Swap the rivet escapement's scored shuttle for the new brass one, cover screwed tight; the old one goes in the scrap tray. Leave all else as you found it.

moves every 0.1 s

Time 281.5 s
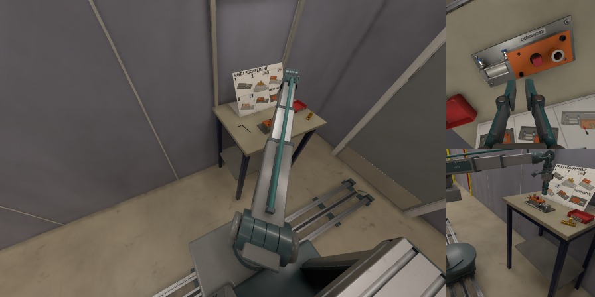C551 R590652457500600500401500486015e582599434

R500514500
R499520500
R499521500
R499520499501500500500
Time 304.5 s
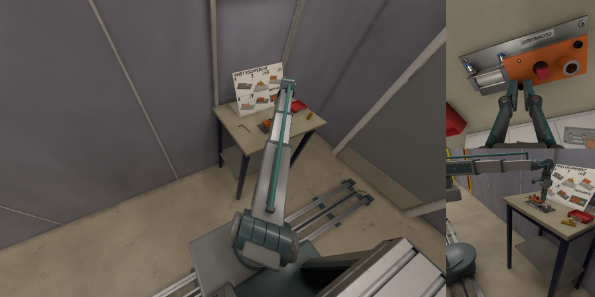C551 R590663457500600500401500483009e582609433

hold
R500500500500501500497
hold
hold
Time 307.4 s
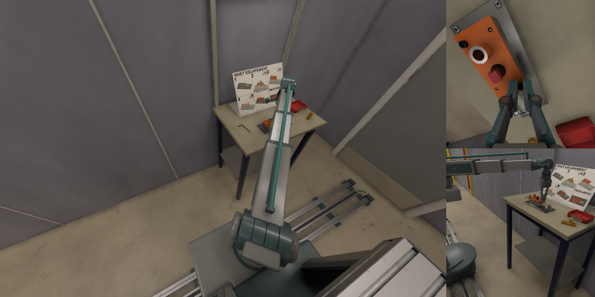C551 R590663457500600500483500599008e582608433

R500498500500423500500
R500498500500443500500
hold
hold
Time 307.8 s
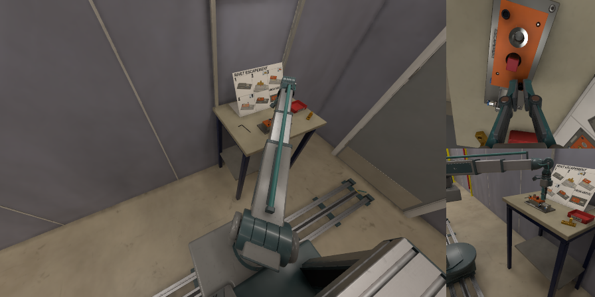C551 R590662457500600500431500573008e582608433

hold
hold
hold
R500501500
R500502500500500500507
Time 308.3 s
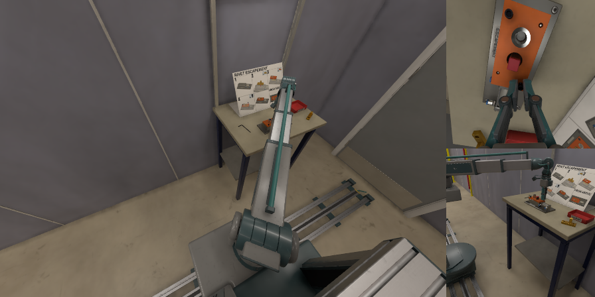C551 R590662457500600500430500571008e582608433

hold
hold
hold
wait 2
R500499500500503500500
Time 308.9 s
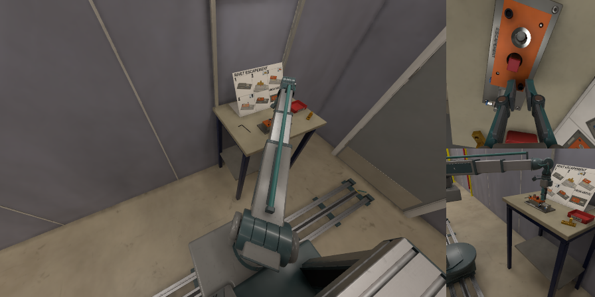C551 R590663457500600500430500571015e582608433

R500493500500521500500
R500486500500541500500
R500479500500559500500
R499477499500568500500
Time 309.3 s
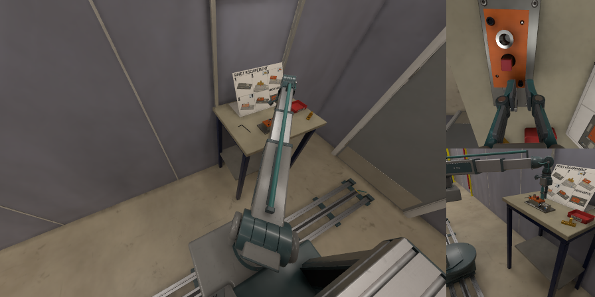C551 R590659457500600500458500591015e582605433

R494481493500572500500
R489487487500574500500
R483493479500575500500
R479497475500575500500
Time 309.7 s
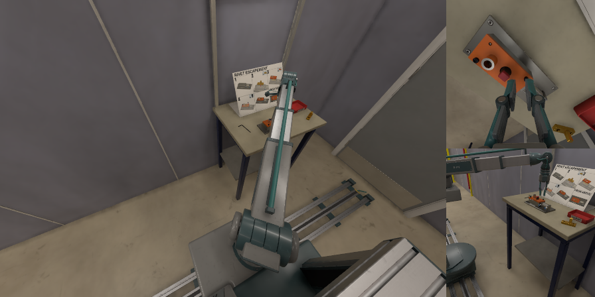C551 R587654454500600500536500593015e579601430

R477500472500575500500
R476501471500575500500
R477501471500575500500
R477501471500575500500
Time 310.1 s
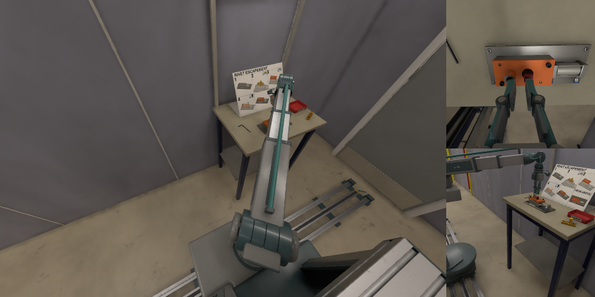C551 R580654445500600500593500536015e572601421

R478501473500571500500
R480501476500563500500
R486500484500544500500
R493500491
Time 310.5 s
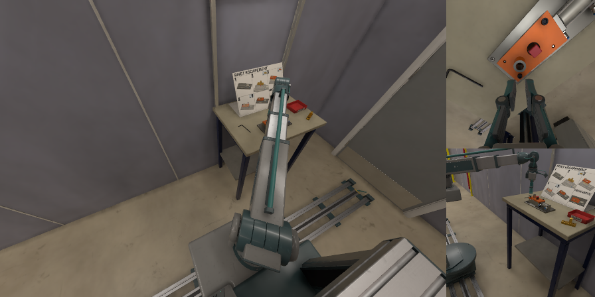C551 R573654437501600500595499467015e566602413

hold
hold
hold
hold
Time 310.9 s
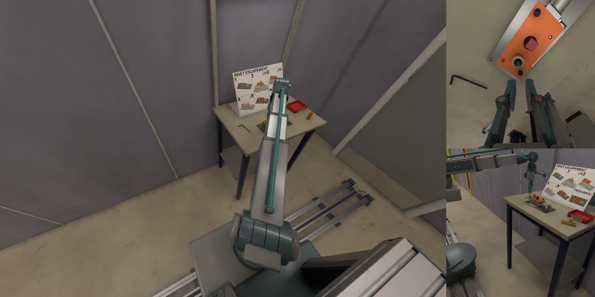C551 R573654436500600500591500459015e566601412

R499505501500517500500
R499511502501534500500
R498516503501548500500
R498518503500554501500
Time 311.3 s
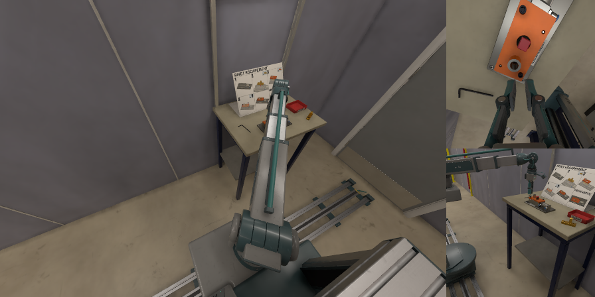C551 R572657436501600500577500436015e566604412

R498516502500555501500
R498514502500551500500
R498510501500536500500
R499507501500520500500
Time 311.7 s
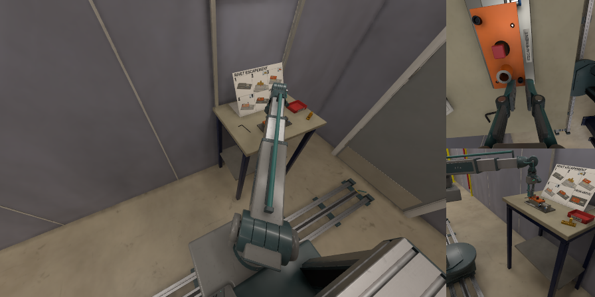C551 R572662437500600500531500405015e565608413

hold
R500502500500503500492
R500501500500500500500
R500500500500495500500
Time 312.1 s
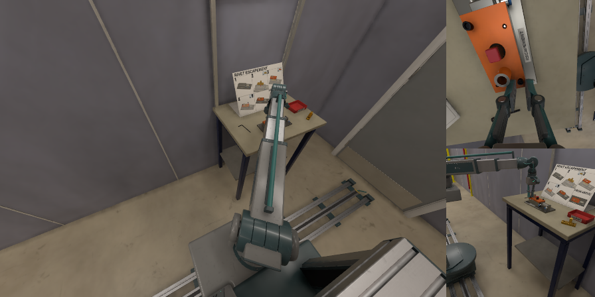C551 R572663437500600500525500403012e565609413

R501500499500476500500
R501500498500455500500
R502500497500437500500
R503500497500429500497
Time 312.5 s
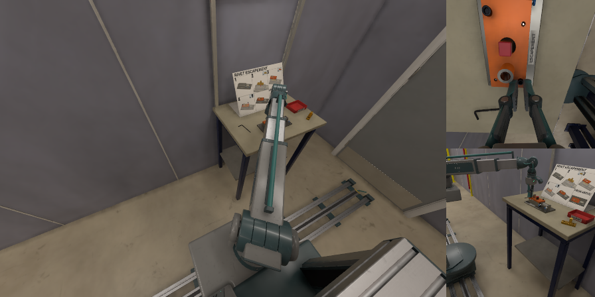C551 R572663436500600500559500419009e565609413

R504500498500425500500
R504500498500424500500
R505500499500424500500
R505500501500424500500
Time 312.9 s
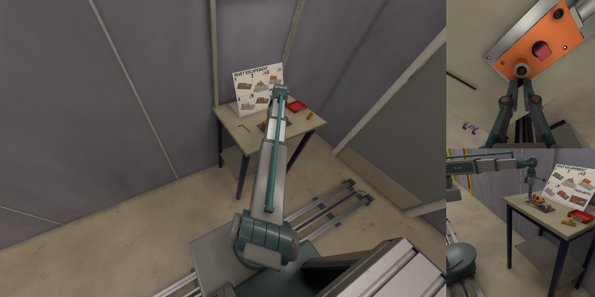C551 R573663436500600500599500489008e567609412

R505500502500424500500
R504500502500431500507
R501500501500470500500
R499500500501515500500
